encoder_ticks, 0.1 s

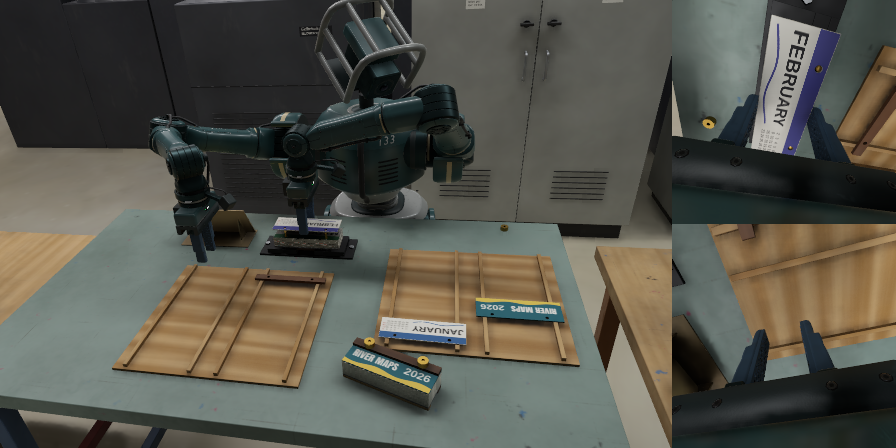R joints 121 54 -107 95 -72 96 -51, 468 -295 95, 2 0 -100, 100 2 2, 36. L joints 128 -5 -101 97 -53 74 3, 296 -113 74, -1 -1 -100, 100 0 -1, 55. Torso joints 251. Base. Camera 1318 209 696, -84 -21 -51, -20 98 -7
3423,2662,828,3131,1224,3140,1463,36,3500,1992,903,3147,1451,2886,2080,55,251,0,0,2048

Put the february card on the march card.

3423,2662,828,3130,1225,3140,1463,36,3497,1990,898,3151,1445,2879,2083,49,251,0,0,2048
